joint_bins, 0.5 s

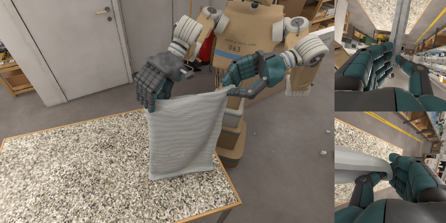R joints 84 20 54 -4 -96 39, 828 -283 573, 65 -32 -69, 53 -46 71, 0, tips 0 -19 181, 43 7 184, 14 7 184, -14 7 184, -43 7 184. L joints 68 17 86 64 -90 -94, 673 -26 585, 39 -80 -46, 83 52 -20, 1, tips 0 24 179, 43 -3 183, 14 -3 183, -14 -3 183, -43 -3 183. Torso joints 547. Camera 1260 -39 1049, -63 -25 -74, -35 94 -3

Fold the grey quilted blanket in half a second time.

137 129 129 123 131 133 0 128 128 128 128 128 128 128 128 128 128 128 128 128 128 128 138 132 131 125 134 123 0 128 128 128 128 128 128 128 128 128 128 128 128 128 128 128 128
